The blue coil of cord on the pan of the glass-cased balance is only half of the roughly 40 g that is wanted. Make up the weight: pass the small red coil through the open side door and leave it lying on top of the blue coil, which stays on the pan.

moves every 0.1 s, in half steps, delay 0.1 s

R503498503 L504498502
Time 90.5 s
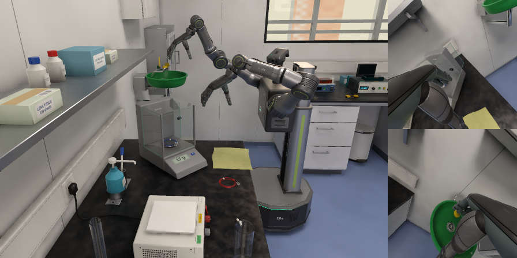C522 R480570742500600500400500506114t518487647i525624648m505625649r485625645l467623622e550580776 L533612624500600500600500494114t518513647i525376648m505376649r485375645l467377622e634580586

R503496503 L504496502
R504490502e502490496 L504490502e498490501
R505482503e500484497 L504480502e498482501
R505470503e499474498 L504470502e497472500
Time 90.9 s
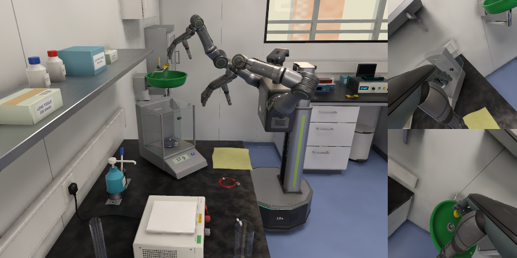C522 R480569742500600500400500506114t518487647i525624648m505625649r485625645l467623622e550578776 L533611624500600500600500494114t518513647i525376648m505376649r485375645l467377622e634579586

R503462503e500462497 L503462503e497462500
R503452503e502452496 L503452503e497452500
R504444502e505442496 L504442502e500442503
R504434502e512430495 L504434502e505430512
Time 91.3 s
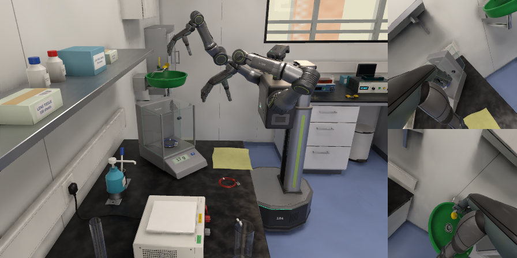C522 R480563742500600500400500506114t518487647i525624648m505625649r485625645l467623622e550573776 L533605624500600500600500494114t518513647i525376648m505376649r485375645l467377622e634574586

R504432502e513426494 L504432502e506426513
R504434505e512428495 L504434502e504428510
R504440505e505440496 L503438500e500438506
R503444503e500444497 L501442502e498444501
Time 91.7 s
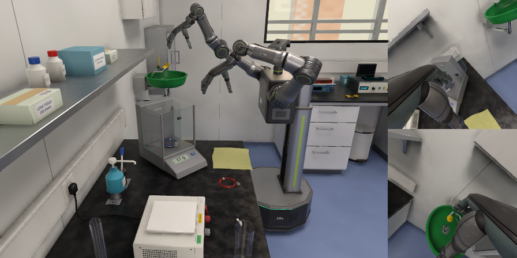C522 R480552742500600500400500506114t518487647i525624648m505625649r485625645l467623622e551562776 L534594624500600500600500495114t518513647i525376648m505376649r485375645l467377622e635562587

R503444503e500446497 L501444502e496446498
R504444502e500444497 L503444503e497446500
R505442503e503442497 L504442502e498444501
R505446503e502444496 L504444502e498444501
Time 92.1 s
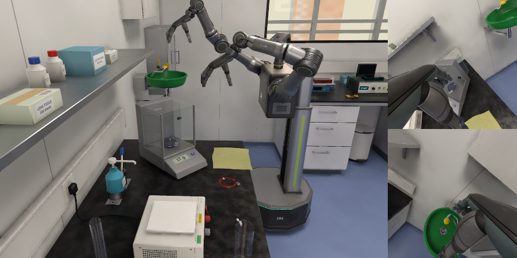C522 R480541742500600500400500506114t518487647i525624648m505625649r485625645l467623622e551550776 L533583624500600500600500494114t518513647i525376648m505376649r485375645l467377622e635551587

R504444505e505442496 L504442502e500442503
R503446503e503444497 L504444502e498446501
R503446503e502446496 L504446502e497448500
R504444502e503444497 L504444502e498446501
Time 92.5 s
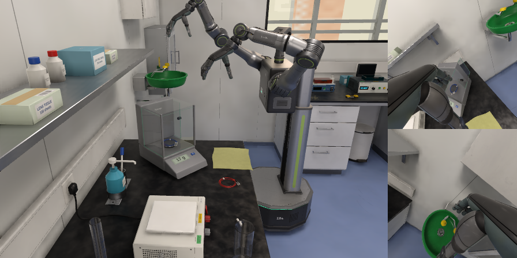C522 R480533742500600500400500506114t518487647i525624648m505625649r485625645l467623622e552543776 L533575624500600500600500494114t518513647i525376648m505376649r485375645l467377622e635544588

R504446502e500446497 L503446503e497446500
R505444503e502444496 L503444503e498442501
R505444503e503442497 L504442502e498442501
R504446505e502446496 L504444502e497446500
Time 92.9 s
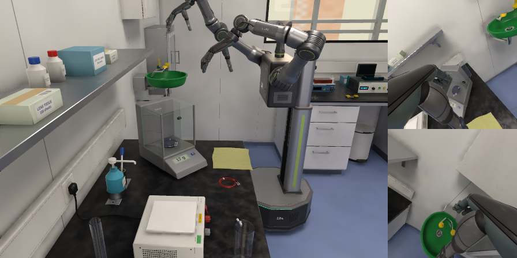C522 R480524742500600500400500506114t518487647i525624648m505625649r485625645l467623622e551534776 L533566624500600500600500494114t518513647i525376648m505376649r485375645l467377622e635535587

R504446505e503444497 L504444502e497446500
R504446505e503444497 L504446502e497446500
R503446503e505444496 L504446502e498444501
R504446502e502446496 L504446502e498446501
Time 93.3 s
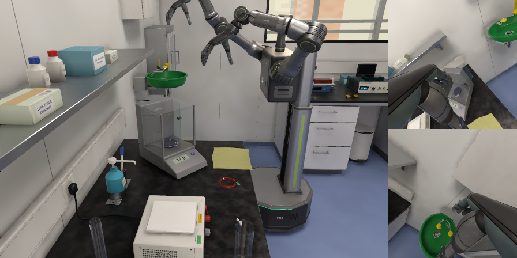C522 R480515742500600500400500506114t518487647i525624648m505625649r485625645l467623622e551525776 L533557624500600500600500494114t518513647i525376648m505376649r485375645l467377622e635526587

R505444503e502444496 L504444502e498444501
R505446503e502446496 L504444502e497446500
R504446505e503444497 L504444502e498444501
R504446505e503444497 L504446502e498446501
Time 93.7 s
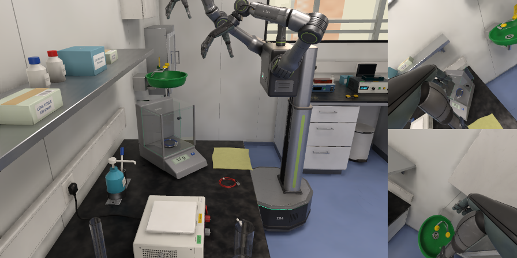C522 R480505742500600500400500506114t518487647i525624648m505625649r485625645l467623622e551514776 L533547624500600500600500494114t518513647i525376648m505376649r485375645l467377622e635514587

R504446505e502446496 L503446503e498446501
R505448503e499450496 L503448503e496450498
R505454503e493458498 L505452503e492458491
R504464502e493468498 L504462502e491470489
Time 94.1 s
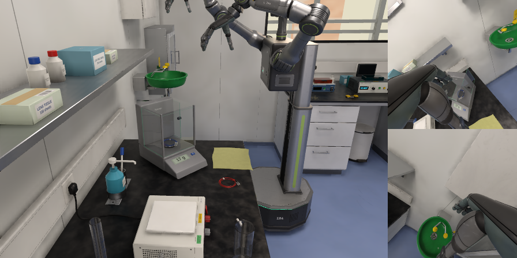C522 R480497742500600500400500506114t518487647i525624648m505625649r485625645l467623622e551507776 L533539624500600500600500494114t518513647i525376648m505376649r485375645l467377622e635508587

R503474503e496474498 L504472502e493476492
R504484502e500482497 L504482502e496484498
hold
hold
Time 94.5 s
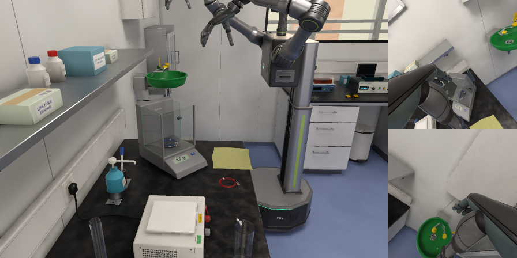C522 R480493742500600500400500506114t518487647i525624648m505625649r485625645l467623622e549503776 L533535624500600500600500494114t518513647i525376648m505376649r485375645l467377622e634503586

hold
hold
L504498502
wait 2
Li499500500m500508500r500502500
Li497500500m500531494r500523500l501509504
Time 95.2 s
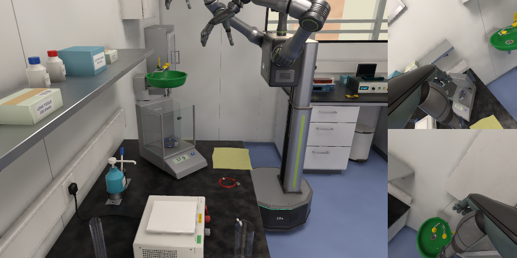C522 R480493742500600500400500506114t518487647i525624648m505625649r485625645l467623622e550503776 L533535624500600500600500494114t518513647i525376648m505376649r485375645l467377622e634503586

Li494500500m501560471r501561483l504542506
Li494500499m502561446r503572448l508571483
Lm502537453r503548438l507563453
R504498505 Lr502516459l504531446
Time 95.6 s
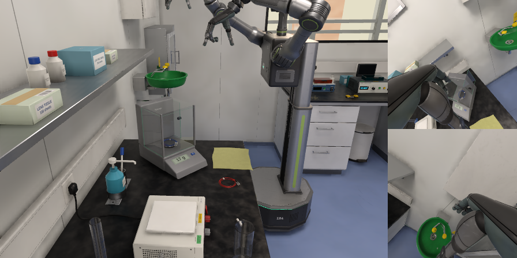C522 R480493742500600500400500506114t518487647i525624648m505625649r485625645l467623622e550503776 L533535624500600500600500495084t518513647i519379649m506443608r487448610l472438619e634503586

Ll501505466
Lm501501493r500500497
Lr500499494l501500496
L502502499m500500496r500500497
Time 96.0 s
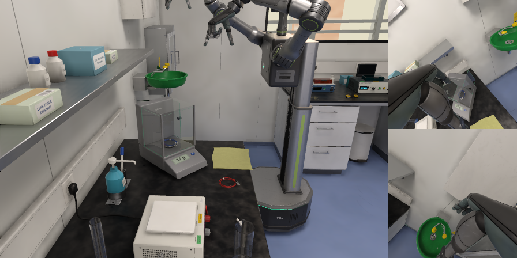C522 R480493742500600500400500506114t518487647i525624648m505625649r485625645l467623622e550502776 L533535624500600500600500494080t518513647i518381649m507448591r488453583l475454573e634503586

L492510488500496500500r500500497
L479524476500494500500
L466540458500488503500
L455558441500486503500
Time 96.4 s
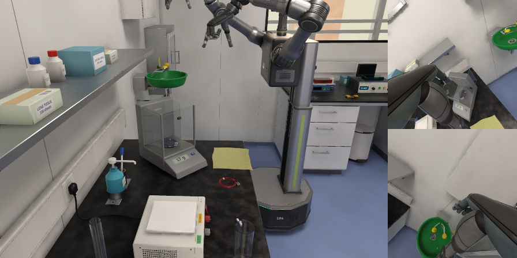C522 R480492742500600500400500506114t518487647i525624648m505625649r485625645l467623622e550502776 L531537621500600500600500497080t518513647i518381649m507448589r488452579l475454571e633504585

L446576425500482503500
L441592411498478501500
L443608401497474500500e470552481
L450620393496472501500e473558478
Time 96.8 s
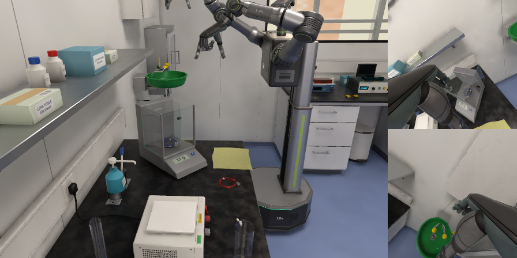C522 R480493741500600500400500506114t518487647i525624648m505625649r485625645l467623622e550502776 L519553606500600501600500509080t518513647i518381649m507448589r488452579l475454571e625516579

L461630388494472500500
L472636384493472501500
L484636387492474499500
L496630395492476499500
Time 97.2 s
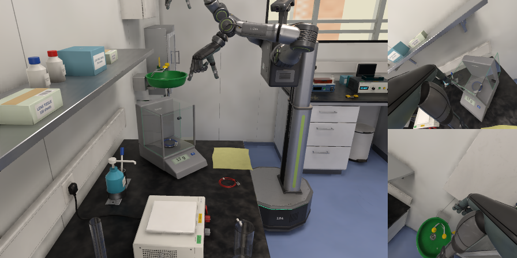C522 R480493742500600500400500506114t518487647i525624648m505625649r485625645l467623622e549503776 L513573589500600499597500523080t518513647i518381649m507448589r488452579l475454571e622525576

L507618407492478499500
L516602423492482499500
L519580439493484498500
L517554459494490500500
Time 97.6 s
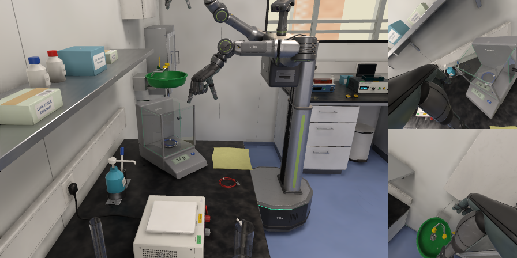C522 R480492742500600500400500506114t518487647i525624648m505625649r485625645l467623622e549503776 L513594572502600495593500536080t518513647i518381649m507448589r488452579l475454571e622538572

L513530478
hold
L509500498497498500500
hold
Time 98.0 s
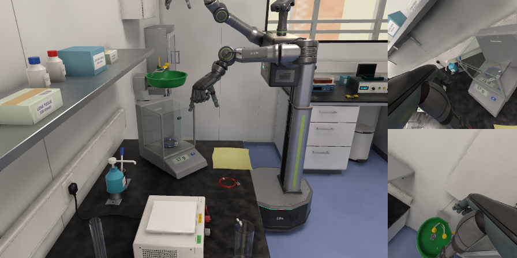C522 R480493742500600500400500506114t518487647i525624648m505625649r485625645l467623622e549503777 L513599569502600494593500538080t518513647i518381649m507448589r488452579l475454571e623539572

hold
L507496502500500500500
hold
hold
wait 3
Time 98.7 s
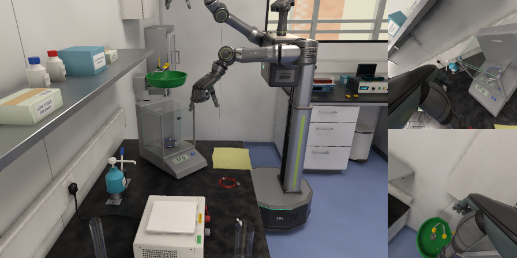C522 R480492742500600500400500506114t518487647i525624648m505625649r485625645l467623622e549502776 L514599569503600494592500538080t518513647i518381649m507448589r488452579l475454571e623540572

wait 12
L507500499t500496501i500499500
L512518495t500493501i500502500
L518540487500498500500t500490501i500506500
L524562479t500490500i500509500
L530576474500496500500t500490500i500509500
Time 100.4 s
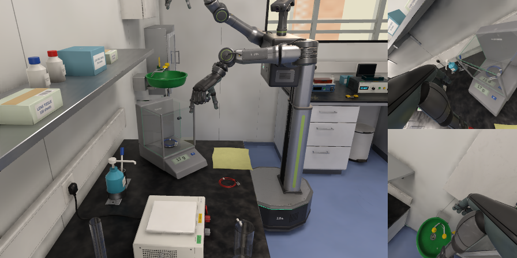C522 R480492742500600500400500506114t518487647i525624648m505625649r485625645l467623622e549502776 L515603568503600494592500539069t518504648i518386650m507448589r488452579l475454571e624541571

L535582470t500490500i500510500
L539584469t500490499i500510497
L542584469t500490495i500510493
L545582472498498501500t500489488i500509488
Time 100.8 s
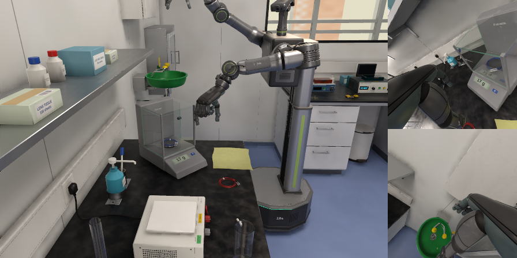C522 R480492742500600500400500506114t518487647i525624648m505625649r485625645l467623622e549502776 L519617562503600494592499540049t518491648i518400648m507448589r488452579l475454571e627545570

L547582472500498503500t501489484i501509485
L549582474t500494488i501509487
L552580471501498504500t501494491i502509493
L552580471501498504500t501493495i501509497
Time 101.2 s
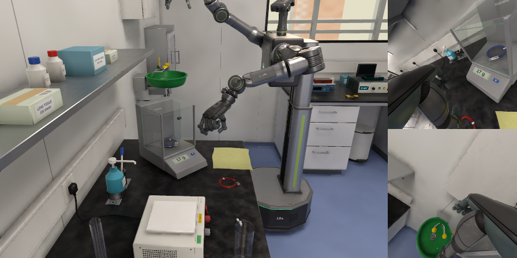C522 R480492742500600500400500506114t518487647i525624648m505625649r485625645l467623622e549502777 L525630558502600494591500541031t519479633i519411632m507448589r488452579l475454571e631548570

L553578470500498506500t501490497i500506499
L553578473500498506500t500495500i500501499
L553578473501498507500t500499499i501505498m500500498r500500498l500500499
L553580473501498507500t500503500i500501500m501500500r500500499l500499500
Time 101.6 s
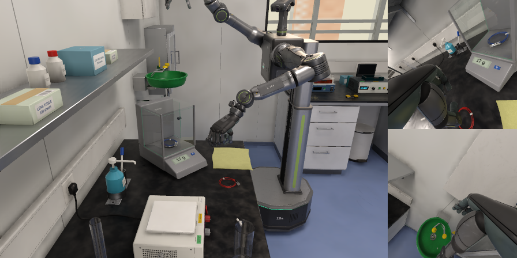C522 R480492742500600500400500506114t518487647i525624648m505625649r485625645l467623622e549502777 L534646552499600495591503542019t520470628i520419629m507448588r488452579l475454571e639559569

L553580473499498508500t500499500i500502501m500500501
L552580474499498508500t501497500m500500501l500500501
L551580477499496508500t501496500
L550578481499496508500t501492498i502508497m500500498r500499499l500500498
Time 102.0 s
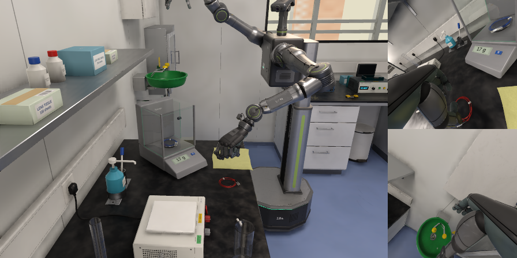C522 R480492742500600500400500506114t518487647i525624648m505625649r485625645l467623622e549502777 L541659547495600495590506543017t520470628i520421630m507448589r488452578l475453571e645568569

L544570486499498508500t500499500i500501500m500499500r500500501l501500500
L537562491498498507500i500499500m500500501r500500501
L532550494m500500501r500500501l500500501
L526540496498498504500
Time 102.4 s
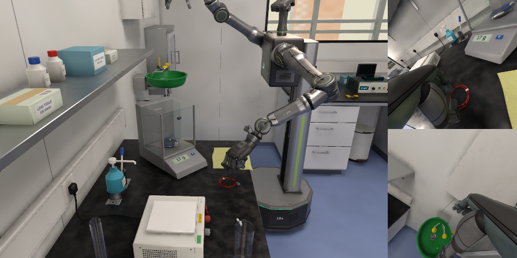C522 R480492742500600500400500506114t518487647i525624648m505625649r485625645l467623622e549502777 L549673544491599495589511544014t520467628i521422629m507448588r488452579l475453571e653583572

L517524498
hold
hold
hold
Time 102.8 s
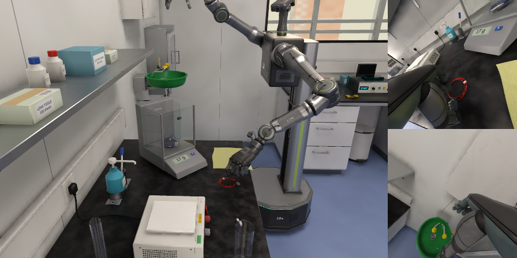C522 R480493742500600500400500506114t518487647i525624648m505625649r485625645l467623622e549502777 L551677543489599495589512545015t520468628i521422629m507448588r488452579l474453571e655586573

hold
hold
L504494505
L505492506
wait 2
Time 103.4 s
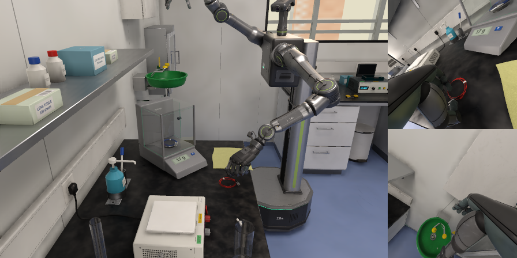C522 R480493742500600500400500506114t518487647i525624648m505625649r485625645l467623622e549502776 L552677544489599495589512545015t520468628i521422629m507448588r488452579l474453571e655586573

hold
L504498502
L503510500
L502524499
L500532500
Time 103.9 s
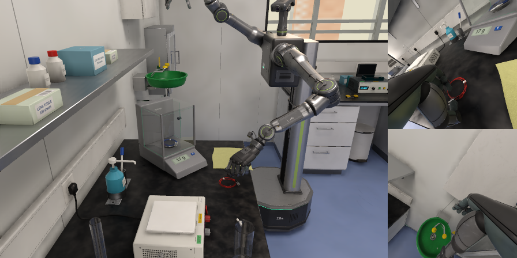C522 R480493742500600500400500506114t518487647i525624648m505625649r485625645l467623622e549502776 L552678543489599495589512545015t520468628i521422629m507448588r488452579l474453571e655586573

L500532500
L500526500
L501520502
hold
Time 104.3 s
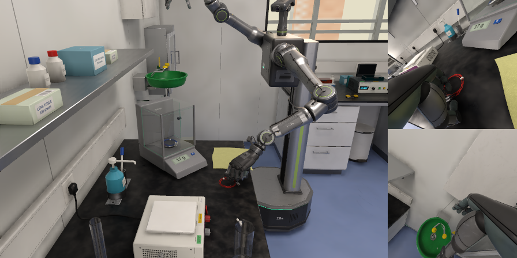C522 R480493742500600500400500506114t518487647i525624648m505625649r485625645l467623622e549502776 L551684543489599495589512545015t520468628i521422629m507448588r488452579l474453571e655593575

L503504503
Lt500500501
hold
hold
Lt501497501i500503501
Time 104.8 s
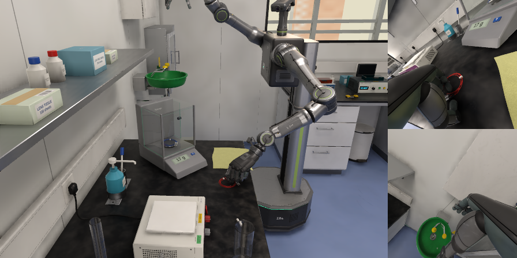C522 R480493742500600500400500506114t518487647i525624648m505625649r485625645l467623622e549502776 L551685543489599495589512545014t520467627i521422629m507448588r488452579l474453571e655595576

Lt500496501i500504501
Li500505500
Lt500497501i500506500
Li501506500
Li501505500
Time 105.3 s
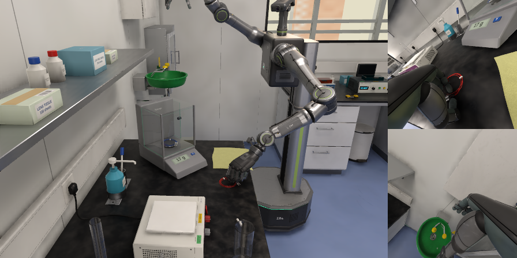C522 R480493742500600500400500506114t518487647i525624648m505625649r485625645l467623622e550502776 L551685543489599495589512545007t520463628i521427630m507448588r488452579l474453571e655595576

Lt501498500i501506499
Lt500498500i500501499
Lt500500499i500503498r500500499
Lt501495497i501507496m500500497r500500497l501500497
Lt501491496i502511494m500500496r500500496
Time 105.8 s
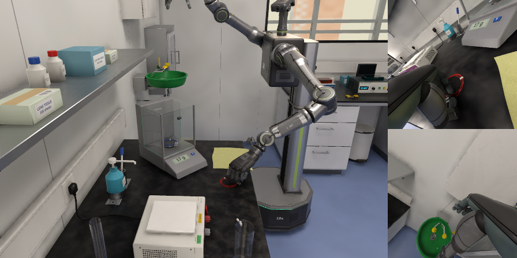C522 R480493742500600500400500506114t518487647i525624648m505625649r485625645l467623622e550502776 L551685543489599495589512545004t520461627i522431630m508448588r488452578l474453571e655595576

Lt501489496i502511494l501499497
L503494503t501488496i502512494m500500496r500500497l501499497
L504488502m500500496r500500497l501499497
L503480500t502488495m500500496r500500497l500500497
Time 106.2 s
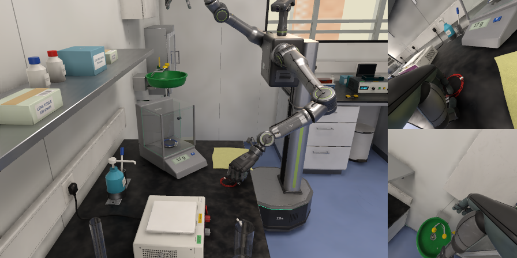C522 R480493742500600500400500506114t518487647i525624648m505625649r485625645l467623622e550502776 L551685543489599495589512545003t520461628i522432630m508448582r488452573l475452566e655595576

L501470502m500500496r500499497l500500497
L503462503m500500496r500499497
L503454503r500499497l500499497
L503450503m500499497r499499497
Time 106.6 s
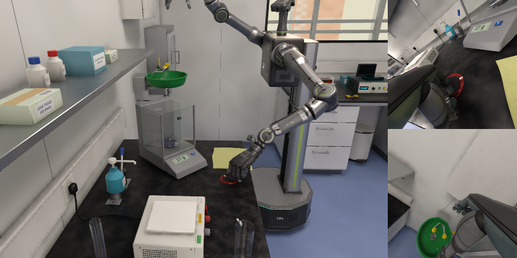C522 R480492742500600500400500506114t518487647i525624648m505625649r485625645l467623622e549502777 L551679543489599495589512545003t521461628i522432630m508448577r489451570l475452563e655589574

L503450503
L503460503m500499498r499499498l500499499
L503474503
hold
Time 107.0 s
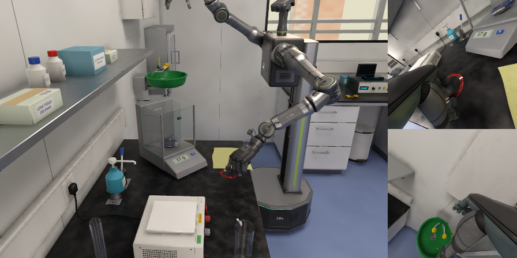C522 R480493742500600500400500506114t518487647i525624648m505625649r485625645l467623622e549502777 L551673543489599495589512545004t521461628i522432630m508447575r488450567l474451561e654580572

Lr500498499
hold
hold
L491482521502500499500
L479468540
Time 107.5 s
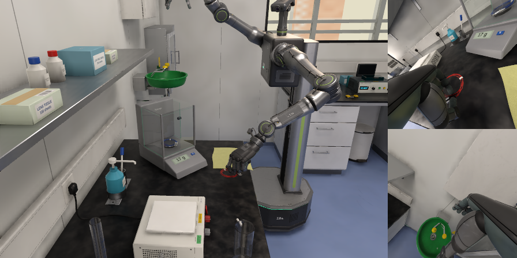C522 R480492742500600500400500506114t518487647i525624648m505625649r485625645l467623622e549502776 L551673543489599495589512545004t521461628i522432630m508447575r488449567l474450561e654580572

L464452563503498497500
L458444576
L456438593503496497500
L458436605500496497500
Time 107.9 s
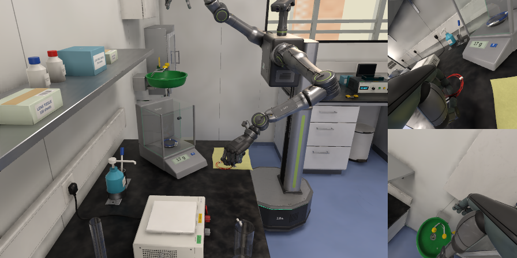C522 R480493742500600500400500506114t518487647i525624648m505625649r485625645l467623622e549502777 L545666553491599496588510546004t521461628i522432630m508447575r488449567l474450561e651575570

L465442615497492497500t501487494i503513493
L471450620494492500500
L477466626493490501500
L482478629491488502500
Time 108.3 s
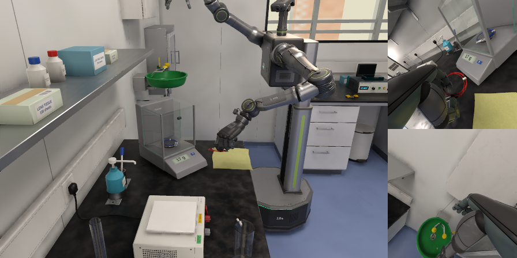C522 R480493742500600500400500506114t518487647i525624648m505625649r485625645l467623622e550502776 L538656574492599493586511550003t520461628i524433630m508447575r488449567l474450561e645576570

L482490629493488504500
L481496625494488502500
L477500623498488501500
L473500624500488500500
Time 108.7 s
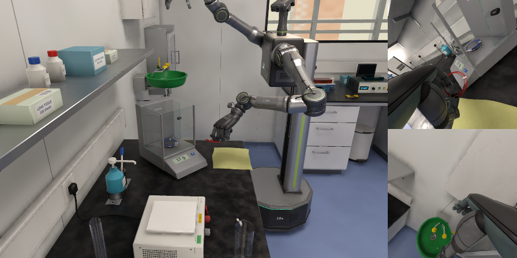C522 R480492742500600500400500506114t518487647i525624648m505625649r485625645l467623622e550502776 L535655595490599489582514556003t520461628i524433631m508447575r488449567l474450561e641605578

L465498625503488500500
L458496623504488499500
L448494614504488499500
L437494599506486498500
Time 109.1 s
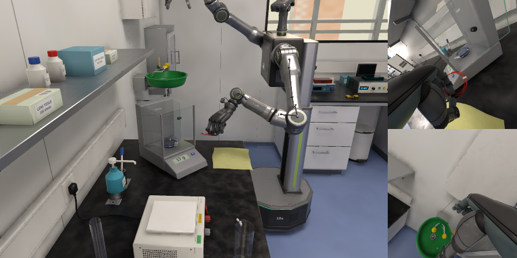C522 R480493742500600500400500506114t518487647i525624648m505625649r485625645l467623622e550502776 L528654615491599490577514562003t520461628i524433631m508447575r488449567l474450561e626634598

L432494580504486499500
L432496562504488499500
L438496548502490499500
L446496539500492500500
